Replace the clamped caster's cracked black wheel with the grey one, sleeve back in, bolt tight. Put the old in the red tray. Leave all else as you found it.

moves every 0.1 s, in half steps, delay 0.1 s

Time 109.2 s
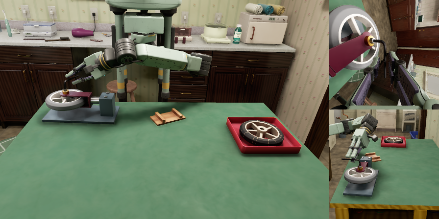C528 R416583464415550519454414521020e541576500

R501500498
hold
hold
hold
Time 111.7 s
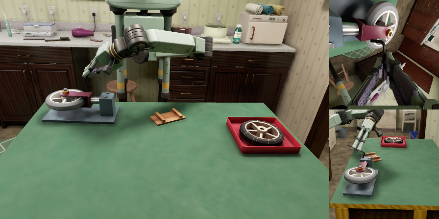C528 R434577461426561527433434467005e543557507

R589508487548466462500e499460522
R586508488544466460500e500486509
R587510486542464460500e502496505
R590510485543460458500e501498503
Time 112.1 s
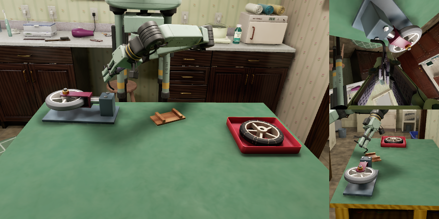C528 R453578458436569533433470432005e544550511

R589516487541458457500e497484507
R587522486538458458500e496484505
R589530487535458456500e498490504
R589536487533458456500
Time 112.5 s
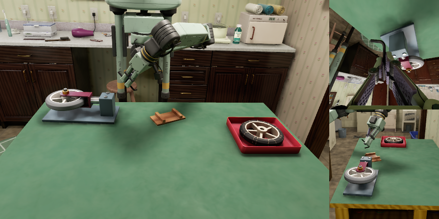C528 R474582455449577537458515411005e544547513

R589544487531456455500
R590548485529454454500
R589548487527454455500e495494498
R587548486525454454500e499508493
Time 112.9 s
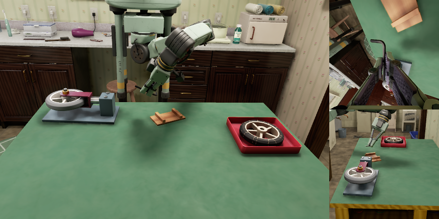C528 R492591452462583541497543410005e542544514

R584554487522456455500e498508490
R576558488518460460500
R547556492510474474500
R522550495504488486500
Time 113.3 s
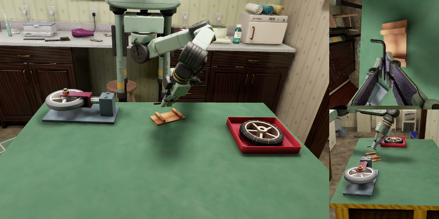C528 R509602450474586544538551422005e542546512

R507532499501496494500
hold
hold
hold
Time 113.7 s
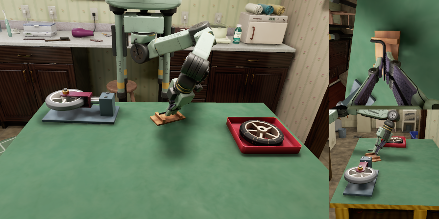C528 R510607449476587543542550424005e542547511

hold
R498510499
R500520500
R500524500
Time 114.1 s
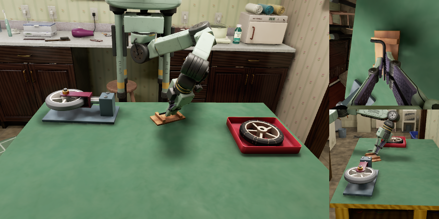C528 R510608449476587543542550424005e542547511

R500518500499500502510
R500510500499500502509
hold
hold
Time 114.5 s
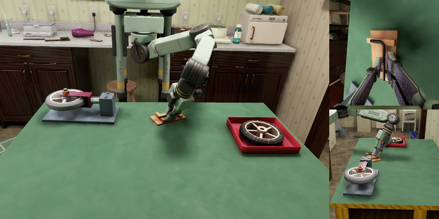C528 R510612450475587543542550424016e543549511

hold
hold
hold
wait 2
R503486493
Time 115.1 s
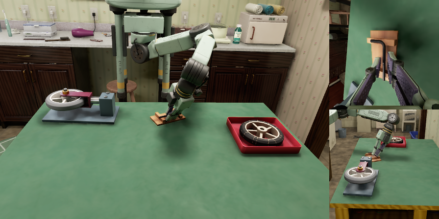C528 R510612450475587543542550424015e543549511

R508466486500500500540
R506440492500500500540
R501424507500500500540
R493420530500500500539
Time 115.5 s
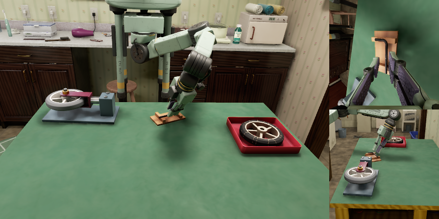C528 R511601448475587543542550424028e541544511

R488428547e510466542
R485446548e518484539
R489462535e514494528
R495480517
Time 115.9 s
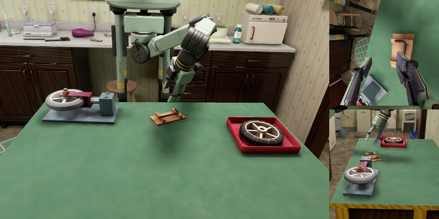C528 R509589456475587543542549424059e543540518

hold
hold
hold
hold
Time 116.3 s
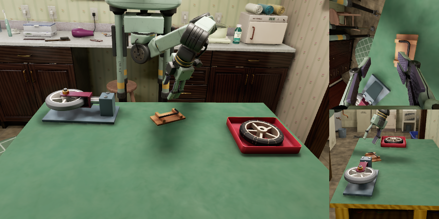C528 R509588458475587543542550424060e543539520

hold
hold
hold
hold
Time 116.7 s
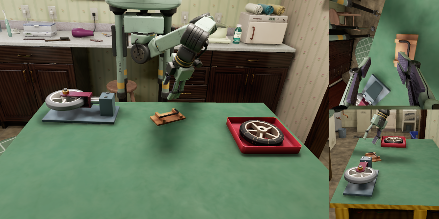C528 R509588458475587543542550424060e543539520

hold
hold
hold
hold
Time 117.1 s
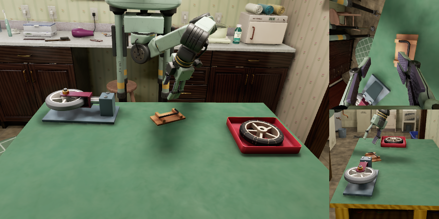C528 R509588458475587543542550424060e543539520

done
